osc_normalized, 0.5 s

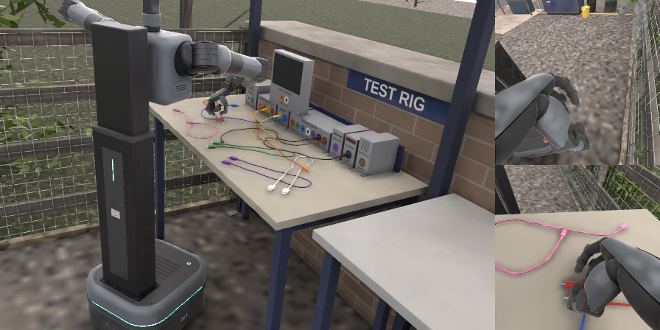R 483 -13 870, -26 -32 -91, -40 89 -20, 9, tips 18 28 107, 26 64 108, 6 44 74, -13 40 66. L 281 438 991, 5 47 -88, 97 18 15, 18, tips 17 -22 108, 26 -71 109, 6 -44 74, -13 -41 66. Base. Camera -1252 -1207 1568, 79 46 -41, 53 -85 7

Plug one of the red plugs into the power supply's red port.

[-0.132, -0.148, -0.075, 0.076, -0.077, 0.009, 0.79, 0.001, -0.004, 0.000, -0.001, 0.002, 0.006, 0.000, 0.000, 0.007, 0.000, 0.000, 0.000, 0.000, 0.000, 0.000, 0.000, 0.000, 0.000, 0.62, 0.000, 0.000, 0.000, 0.000, 0.000, 0.000, 0.000, 0.000, 0.000, 0.000, 0.000, 0.000, 0.000, 0.000, 0.000]
